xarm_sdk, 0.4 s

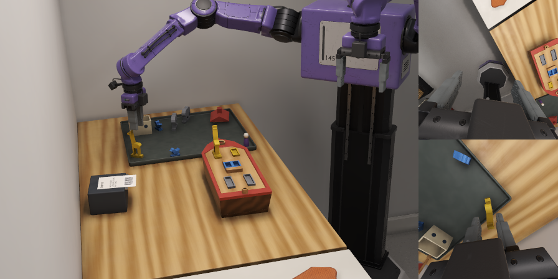R 458 -637 953, 0 0 -100, 99 15 0, 30. L 585 175 1246, 0 0 -100, 0 -100 0, 94. Base. Camera 1987 565 1739, -79 -47 -41, -49 87 -4
right.set_servo_cartesian([458.4, -637.2, 953.1, 179.9, -0.1, 98.5])
right.set_gripper_position(271)
left.set_servo_cartesian([585.3, 175.0, 1246.0, 180.0, 0.0, 0.0])
left.set_gripper_position(850)
base.move(0.0, 0.0, 0.0)

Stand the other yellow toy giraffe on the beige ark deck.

right.set_servo_cartesian([458.5, -638.0, 890.8, 179.9, -0.1, 98.4])
left.set_servo_cartesian([585.6, 175.0, 1245.8, 180.0, 0.0, 0.0])
base.move(0.1, 0.0, 0.0)
